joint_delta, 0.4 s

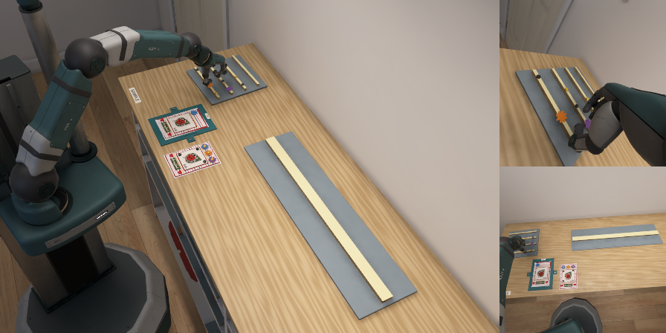R joints -97 37 79 26 0, -42 676 52, 0 1 -100, -13 99 0, 15, tips 17 26 107, 17 69 108, 6 43 74. Torso joints 470. Base. Camera 1040 -139 1063, -51 46 -73, 67 74 0

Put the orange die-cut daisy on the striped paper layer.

R481514524453500501t500500500i500500501m500500500 B500500500
